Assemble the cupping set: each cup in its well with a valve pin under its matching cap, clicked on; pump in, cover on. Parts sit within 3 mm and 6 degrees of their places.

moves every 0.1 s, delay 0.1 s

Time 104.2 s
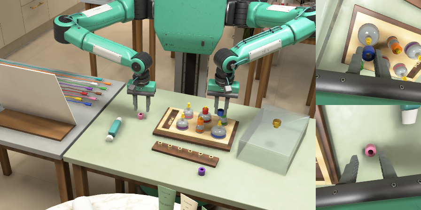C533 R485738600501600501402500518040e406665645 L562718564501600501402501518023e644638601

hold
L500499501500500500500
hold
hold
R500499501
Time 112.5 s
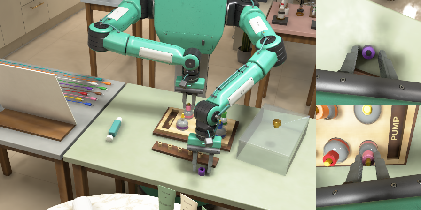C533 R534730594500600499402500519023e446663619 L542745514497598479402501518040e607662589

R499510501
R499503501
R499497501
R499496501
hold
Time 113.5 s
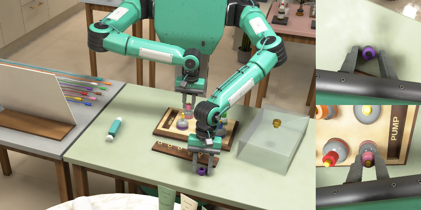C533 R534730594500600500402500519023e446662619 L543746514497598480402501518040e607662589

R500512501
R500512501
R500515501
R499515501
R499511501
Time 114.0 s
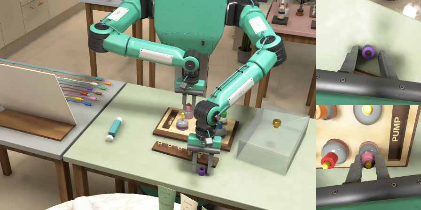C533 R534732594500600499402500519024e446664619 L542745514497598479402501518040e607662589

R499502501
R499494501
R500492501
R500493502
hold
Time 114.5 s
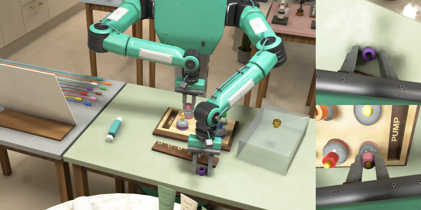C533 R534730594500600500402500519023e446663619 L542746514497598480402501518040e607662589

hold
hold
hold
hold
R499500501
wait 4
R500500501
R500507501
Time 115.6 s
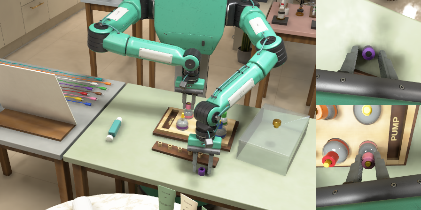C533 R534730594500600500402500519023e446663619 L542746514497598480402501518040e607662589

R500515501
R499515501
R499516501
R499517501
R499515501
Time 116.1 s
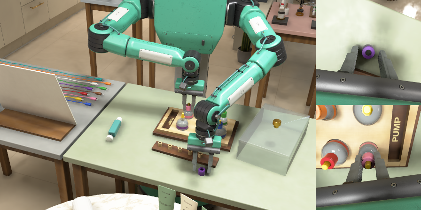C533 R534732594500600499402500519023e446664619 L542745514497598479402501518040e607662589

R499505501
R499495501
R499492501
hold
hold
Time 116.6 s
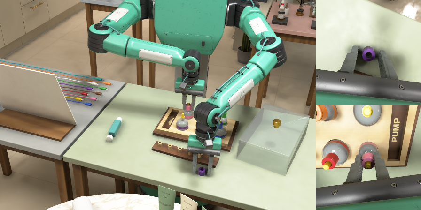C533 R534731594500600500402500519023e446663619 L542746514497598480402501518040e607662589

hold
R500499501
R500500501
R500503501
R500505501
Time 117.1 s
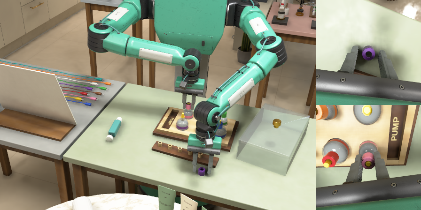C533 R534731594500600500402500519023e446663619 L543746514497598480402501518040e607662589

hold
R499501501
hold
hold
R500499501500500500510
R500499501500500500508
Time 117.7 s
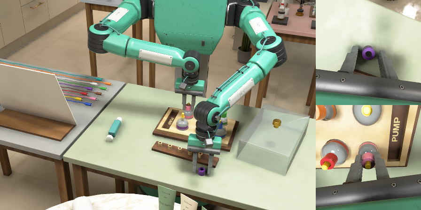C533 R534732594500600500402500519023e446664619 L542745514497598480402501518040e607662589

hold
hold
R500498501
R500493502
R500487502
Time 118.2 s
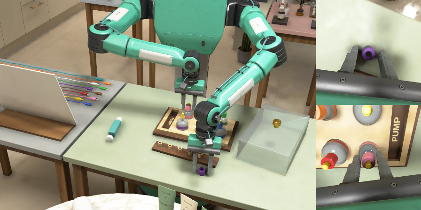C533 R534732594500600500402500519031e446664619 L542746514497598480402501518040e607662589

R499484501
R499485501
R500491501
R500497501
hold
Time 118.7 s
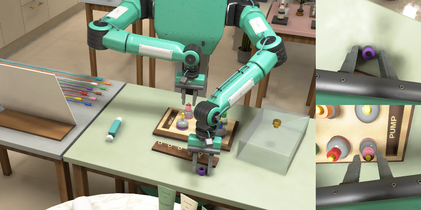C533 R534726594500600500402500519031e445660619 L542745514497598480402501518040e607662589

hold
R499499501500500500483
hold
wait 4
R500500501
R500503501
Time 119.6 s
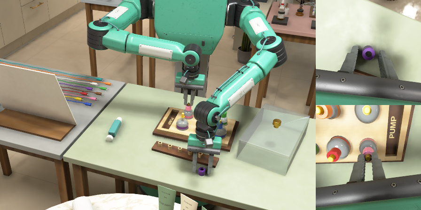C533 R534725594500600500402500519014e445660619 L542746514497598480402501518040e607662589

R500507501
R500511501
R500515501
R499519501e500508500
R499520501
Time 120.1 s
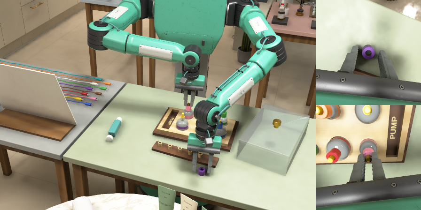C533 R534727594500600499402500519014e446661619 L542745514497598479402501518040e607662589

hold
R499517501
R499512501
R499506502
R499500502
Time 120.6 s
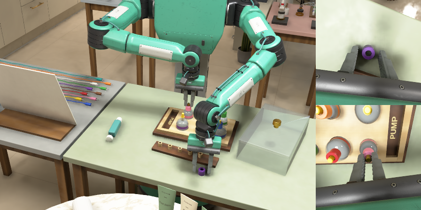C533 R534727594500600500402500519014e446660619 L542746514497598480402501518040e606662589

R499497502
hold
R500497502
hold
hold
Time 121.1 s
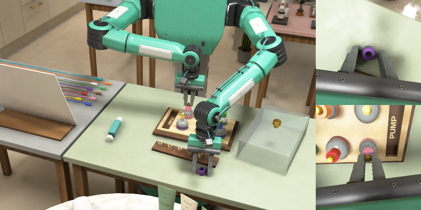C533 R534726594500600500402500519014e446660619 L542745514497598480402501518040e607662589

R500499501500500500530 L500499501500500500470
hold
hold
hold
R497494500 L499495504
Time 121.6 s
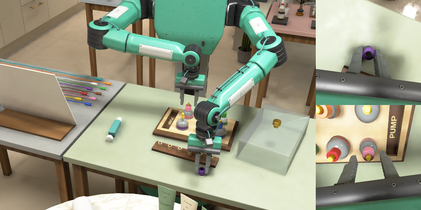C533 R534726594500600500402500519044e446660619 L543745514497598480402501518023e607662589

R492485499 L498486508
R479483496 L495479518e507484501
R461489491 L492476530e511478502
R448498487 L489476539e513478503
R442504485 L488477544e513478504
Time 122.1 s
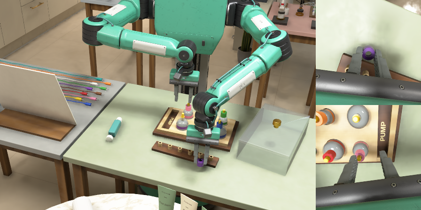C533 R525721592500600500402500519044e438657622 L541738521497598479402501518023e611654589

R442508485 L487478547e510479504
R442510486500501500500 L488479548e507480504
R443511486 L488480549
R443510486 L488480549
R443510485 L487480549
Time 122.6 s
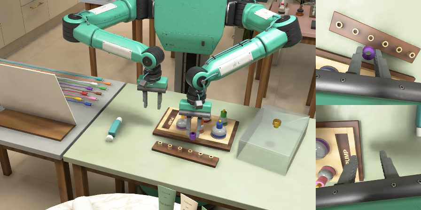C533 R494725585500600500402500520044e417659635 L535727545497598479402501518023e618642592

R444510485 L488482547e498482504
R447513486 L488485544
R453517488 L489488541
R465520491 L492494533
R481519495e496506505 L495502521
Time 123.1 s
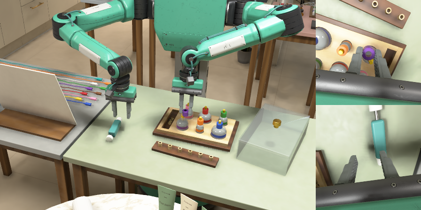C533 R465732578500600501402500520044e405663647 L529718569497598479402501518023e618633594

R493514498 L498505511
R499506500 L500504505
hold
L501499501
hold
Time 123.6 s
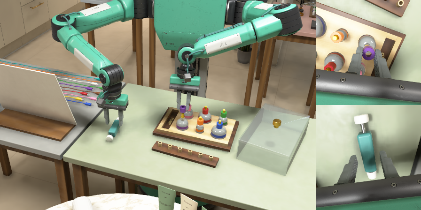C533 R459739576500600500402500520044e404665648 L528720575497598480402501518023e616633593

hold
R501499501500501500500
R502498501 L502499500
hold
hold
hold
